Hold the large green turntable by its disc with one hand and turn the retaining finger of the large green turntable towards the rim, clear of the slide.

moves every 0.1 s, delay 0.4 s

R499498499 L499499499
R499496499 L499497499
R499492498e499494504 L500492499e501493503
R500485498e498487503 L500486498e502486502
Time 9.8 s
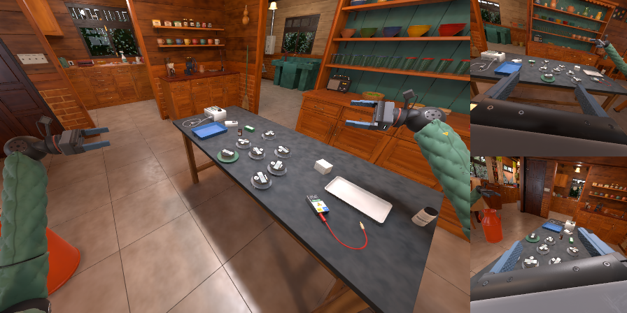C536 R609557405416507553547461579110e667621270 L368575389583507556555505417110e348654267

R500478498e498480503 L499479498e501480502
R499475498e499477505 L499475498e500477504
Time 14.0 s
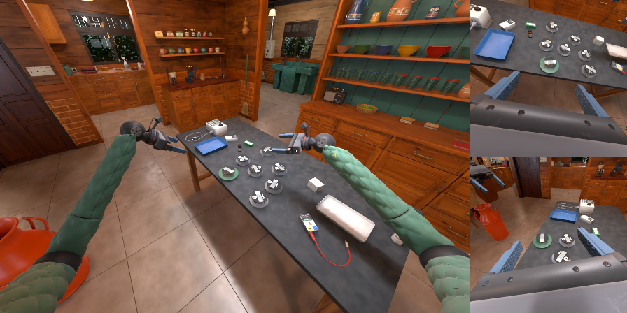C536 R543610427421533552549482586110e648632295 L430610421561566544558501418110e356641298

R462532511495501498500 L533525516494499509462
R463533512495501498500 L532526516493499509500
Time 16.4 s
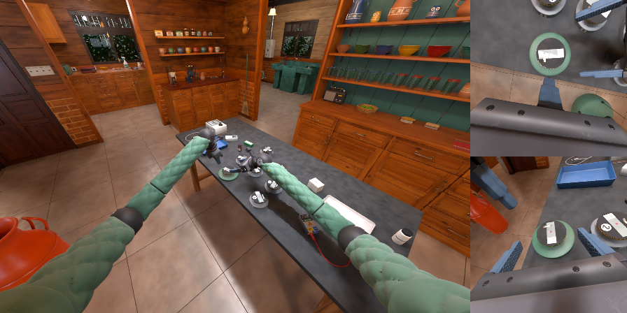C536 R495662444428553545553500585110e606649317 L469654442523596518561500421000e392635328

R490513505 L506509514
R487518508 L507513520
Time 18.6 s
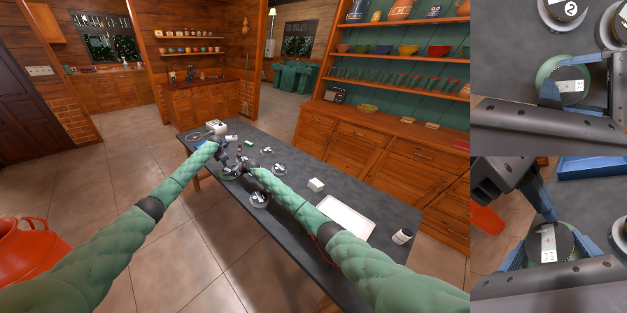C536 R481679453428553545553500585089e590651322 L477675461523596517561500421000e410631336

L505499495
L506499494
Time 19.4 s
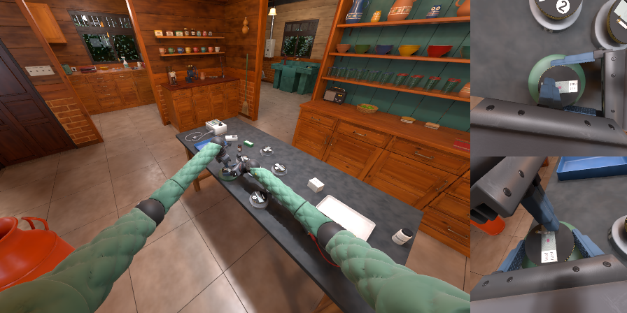C536 R481679453428553545553500585089e590651322 L481676457522596518561500421000e411633335

L499499490
L498499490
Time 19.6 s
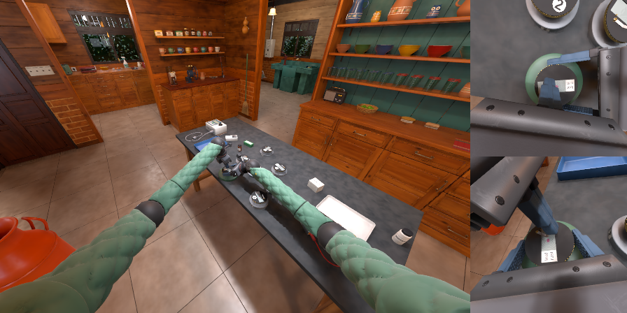C536 R481679453428553545553500585089e590651322 L482676456522596518561500421000e410634334

L497499491e498499500
L497498492
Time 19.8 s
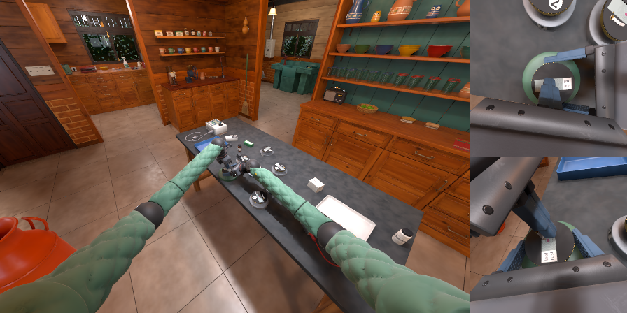C536 R481679453428553545553500585089e590651322 L482676454522596518561500421000e410635333

L497498495
L498497498
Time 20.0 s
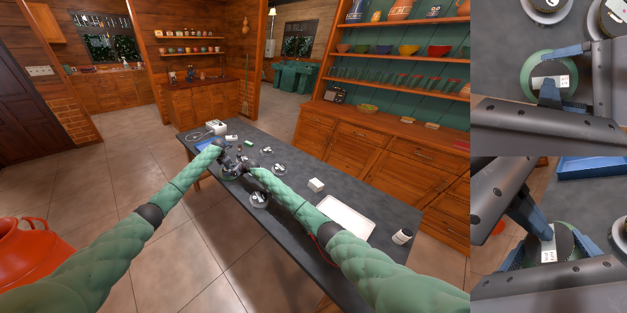C536 R481679453428553545553500585089e590651322 L482676452522596518561500421000e408636332

L499492499
L498485499
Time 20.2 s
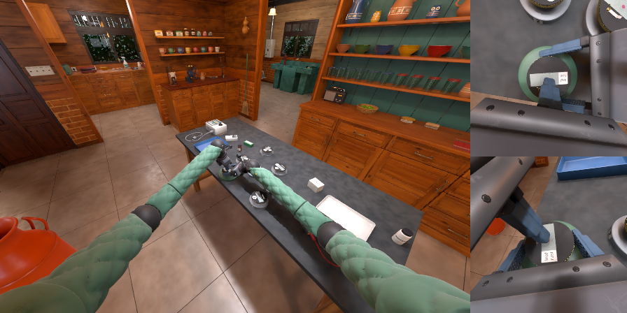C536 R481679453428553545553500585089e590651322 L481676451522596518561500421000e406636331

L495479496
L491477493
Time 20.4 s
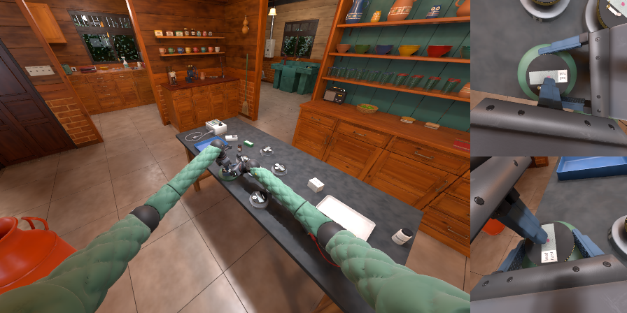C536 R481679453428553545553500585089e590651322 L481676450522596518561500421000e406636331

L493484494
hold
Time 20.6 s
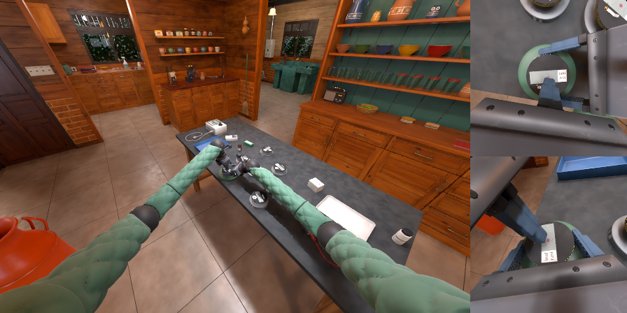C536 R481679453428553545553500585089e590651322 L481673450522596518561500421000e406636331

L500498499
hold
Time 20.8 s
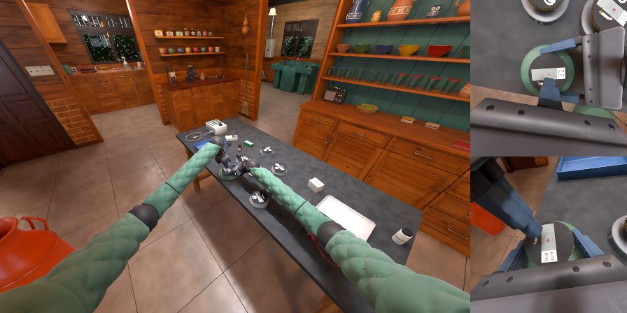C536 R481679453428553545553500585089e590651322 L479668449522596518561500421000e403635331

R498498499501499500520
L498496498
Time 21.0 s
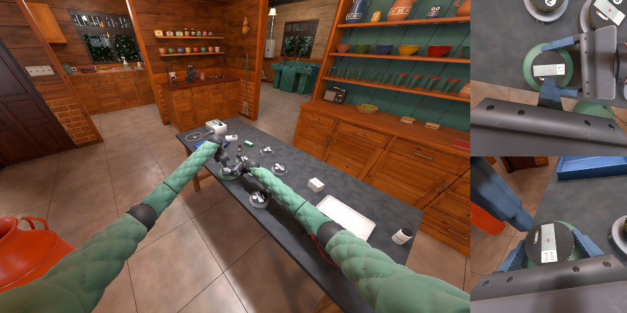C536 R481679453428553545553500585089e590651322 L479667449522596518561500421000e403635331

R499498499 L497492496501500500520
R503496497 L494486495
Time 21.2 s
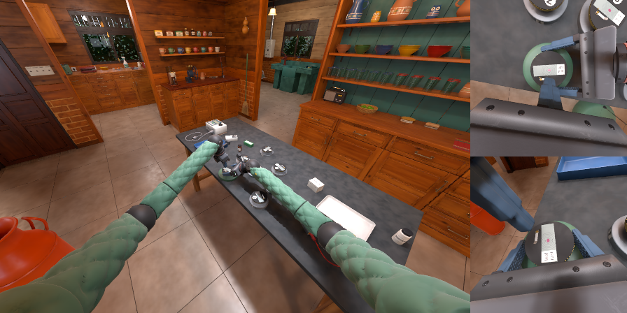C536 R481679453428553545553500585089e590651322 L479667449522596517561500421000e403635331

R507491494 L492481494500500500540
R513484490 L491478493500500500540
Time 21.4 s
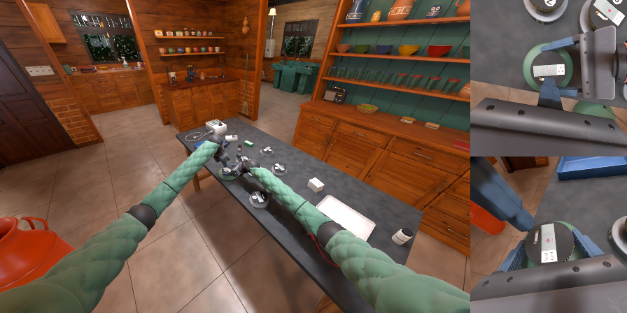C536 R481679453428553545552500585108e590651322 L479666449522596517561500421000e403635331

R519477487 L491478492500500500540e494492504
R521469486 L492478492500500499534e494492504
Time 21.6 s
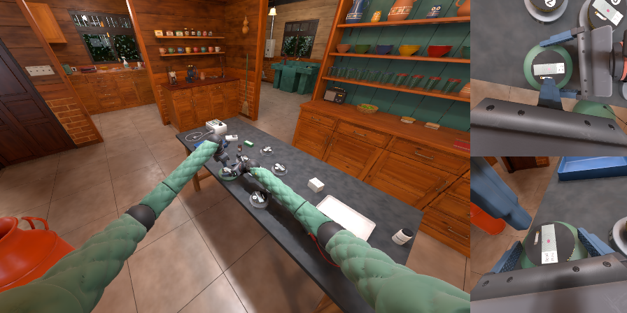C536 R482679453428553545552500585109e591651321 L478664448522596518561501421006e402635330

R521463486 L492478492499500499540
R518461487e516493500 L492480493499500500530
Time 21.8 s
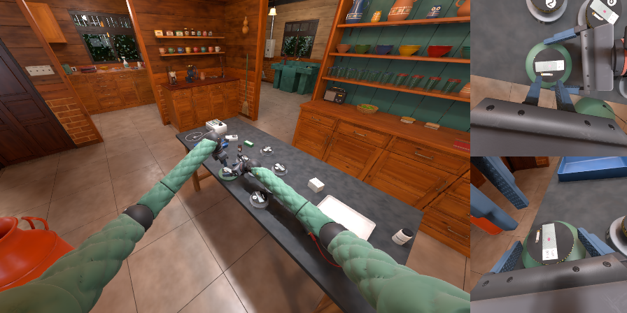C536 R484676451428553545553499585109e594651320 L476660447522596518561501421046e400634330

R515461489e512492502 L493482494
R510471493 L495487495
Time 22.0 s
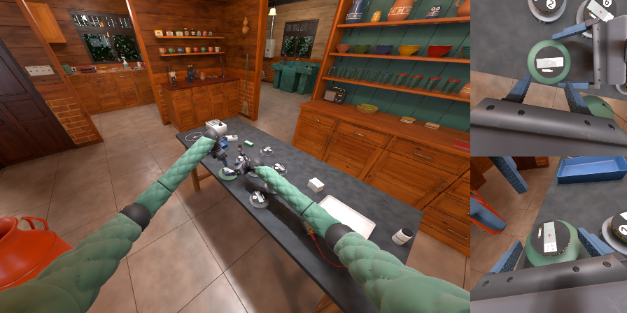C536 R489670448428553545553499585109e600650319 L474655445523596518561501421080e397633330

R506480496 L496492497
R502491497 L497496498
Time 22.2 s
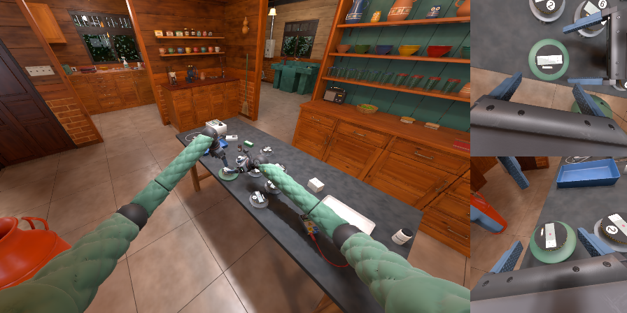C536 R493661446428553545553499585109e605648318 L472651444523596518561500421110e395632331

hold
hold
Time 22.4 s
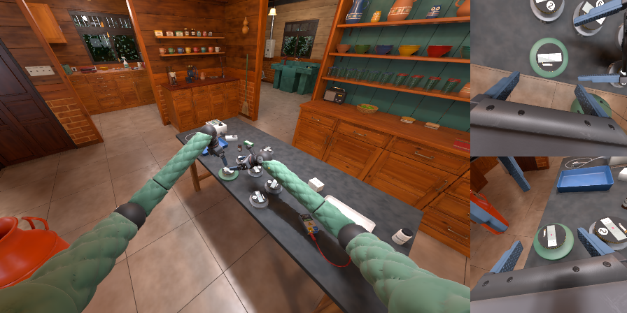C536 R496655444428553545553499585109e608647318 L471648443523596518561500421110e394632331

hold
hold
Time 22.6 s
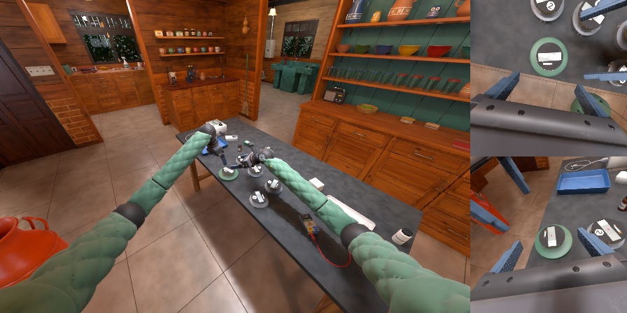C536 R496653444428553545553499585109e609646318 L471648443523596517561500421110e394632331

hold
R498498498
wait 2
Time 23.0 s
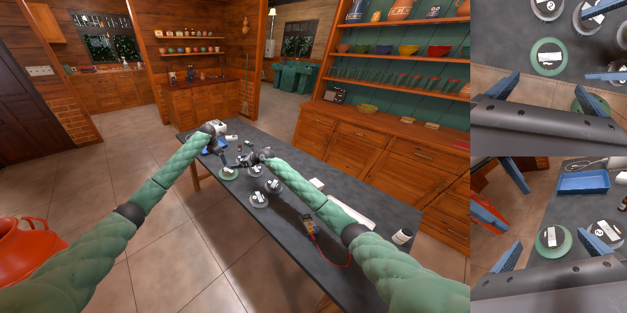C536 R496653444428553545553500585109e609646318 L471648443523596517561500421110e393632331

L500498499
hold
R499498499
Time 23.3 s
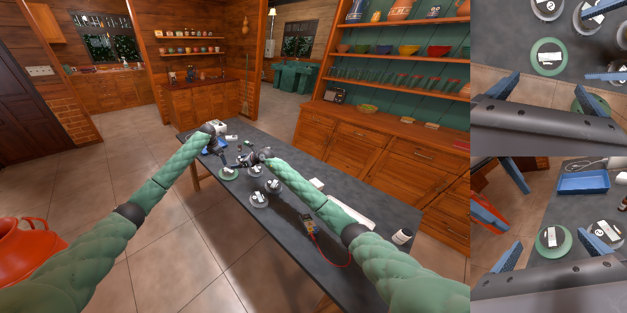C536 R496653444428553545552500585109e609646318 L471648443523596517561500421110e393632331

hold
hold
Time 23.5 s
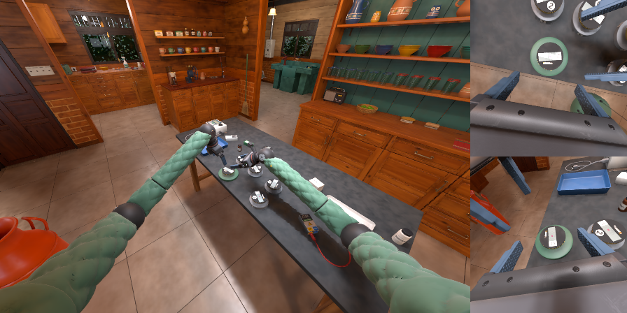C536 R496653444428553545552500585109e609646318 L471648443523596517561500421110e394632331

hold
hold
